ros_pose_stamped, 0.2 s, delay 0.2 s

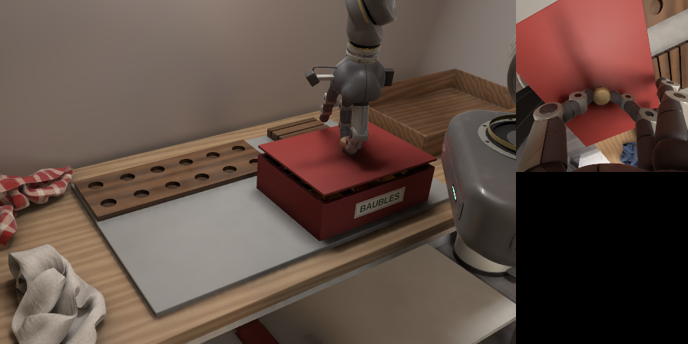R 303 -308 146, 3 -9 -100, 28 -95 10, 24, tips 0 -26 175, 30 100 175, 0 21 178, -30 107 171. Base. Camera 308 712 628, 15 -86 -49, -98 -19 3
pose: {position: {x: 0.3027, y: -0.3084, z: 0.1460}, orientation: {x: 0.989, y: 0.142, z: 0.008, w: 0.049}}
gripper: {position: 0.0236}
thumb: {thumb_x: 0.0000, thumb_y: -0.0255, thumb_z: 0.1751}
index: {index_x: 0.0303, index_y: 0.0996, index_z: 0.1749}
middle: {middle_x: 0.0000, middle_y: 0.0214, middle_z: 0.1777}
ring: {ring_x: -0.0303, ring_y: 0.1068, ring_z: 0.1711}
base: {forward: 0.0000, left: 0.0000, turn_left: 0.000}

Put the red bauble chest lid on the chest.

pose: {position: {x: 0.3030, y: -0.3087, z: 0.1332}, orientation: {x: 0.988, y: 0.143, z: 0.008, w: 0.049}}
gripper: {position: 0.0087}
thumb: {thumb_x: 0.0000, thumb_y: 0.0008, thumb_z: 0.1642}
index: {index_x: 0.0303, index_y: 0.0993, index_z: 0.1750}
middle: {middle_x: 0.0000, middle_y: -0.0186, middle_z: 0.1566}
ring: {ring_x: -0.0303, ring_y: 0.1083, ring_z: 0.1700}
